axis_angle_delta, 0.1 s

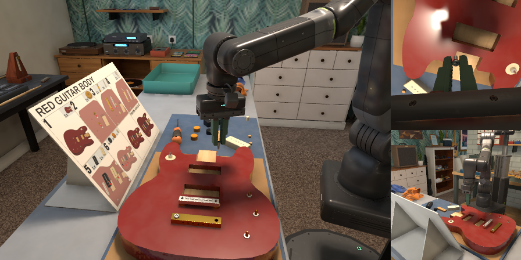R 475 266 137, 1 -1 -100, 80 59 0, 10. Camera 307 824 471, 34 -82 -47, -92 -39 0

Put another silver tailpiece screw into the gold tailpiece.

position: -1.7 5.3 0.0; rotation: 0.02 0.02 1.00 26.0; gripper: 0.0
